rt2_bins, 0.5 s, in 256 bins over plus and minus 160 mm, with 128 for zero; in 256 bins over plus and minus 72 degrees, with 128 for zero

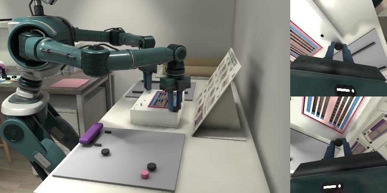R 565 -303 85, 0 1 -100, 93 37 0, 25. L 493 -7 86, 0 0 -100, -32 95 0, 25. Base. Camera 356 -1273 462, 9 94 -32, 99 -10 -2

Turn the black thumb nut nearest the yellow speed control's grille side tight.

0 128 128 128 128 128 22 210 128 128 128 128 128 22 210 128 128 128
